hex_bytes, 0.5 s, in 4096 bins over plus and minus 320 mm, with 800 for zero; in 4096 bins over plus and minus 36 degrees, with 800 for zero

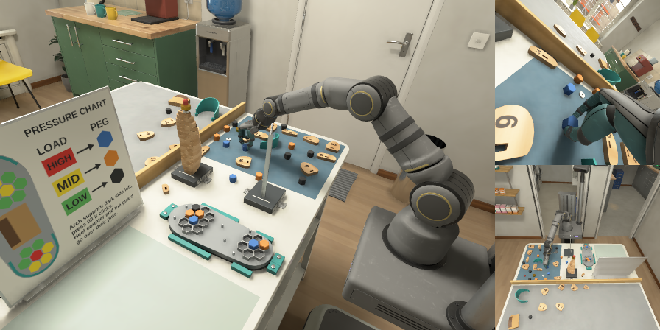R 32 575 934, 0 100 -1, -68 1 74, 9, tips 13 24 104, 13 53 105, 5 37 58. Base. Camera 596, 4 58 82, 100 -7 0

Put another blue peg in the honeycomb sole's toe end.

87A79A60A7FD80081EFFF8008008008008008007FF8007F7800800800
